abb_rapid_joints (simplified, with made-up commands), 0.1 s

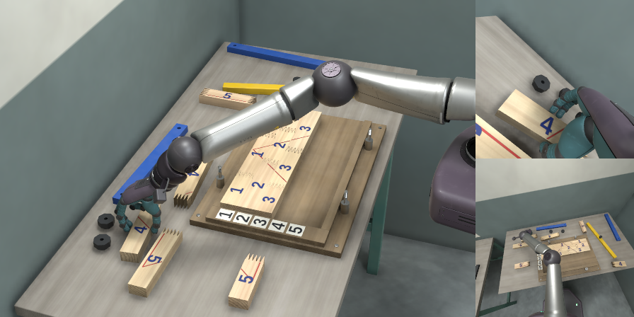R joints -5 93 67 44 77 -42 -134, 743 322 19, 0 0 -100, 96 29 0, 48, tips 15 15 124, 23 79 126, 7 78 125, -10 40 66, -21 39 60. Torso joints 784. Base. Camera -111 1334 1148, 41 -70 -59, -87 -49 -2
MoveAbsJ [-4.7,92.8,67.4,44.2,77.5,-42.4,-134.2], v10, fine, tool0;
g_MoveTo 48.2;
Set_thumb [15.4,15.2,124.4];
Set_index [23.3,79.0,125.7];
Set_middle [6.5,77.7,125.4];
Set_ring [-9.8,39.6,66.4];
Set_little [-21.0,39.3,59.9];
Set_torso [784.3];
Set_base [0.0,0.0,0.0];

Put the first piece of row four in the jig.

MoveAbsJ [-5.0,93.4,67.2,43.6,77.3,-42.0,-134.2], v60, fine, tool0;
g_MoveTo 39.9;
Set_thumb [15.4,19.2,124.4];
Set_index [23.3,74.1,125.7];
Set_middle [6.5,73.4,125.6];
Set_little [-21.4,39.6,59.1];
